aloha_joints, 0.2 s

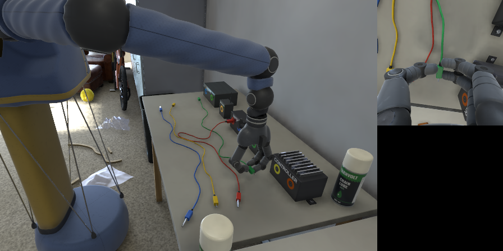R joints 98 51 -114 80 -72 7 100, 839 -520 47, 0 0 -100, 94 33 0, 5, tips 0 -15 158, 15 11 159, -15 14 160. Torso joints 732. Base. Camera 583 -1173 571, 7 88 -47, 100 -7 1
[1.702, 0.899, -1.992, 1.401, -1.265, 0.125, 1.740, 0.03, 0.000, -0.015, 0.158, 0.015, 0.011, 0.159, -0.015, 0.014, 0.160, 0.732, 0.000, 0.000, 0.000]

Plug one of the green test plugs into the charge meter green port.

[1.741, 0.881, -2.014, 1.444, -1.274, 0.137, 1.566, 0.00, 0.000, 0.001, 0.147, 0.015, -0.002, 0.152, -0.015, -0.002, 0.151, 0.730, 0.000, 0.000, -0.001]
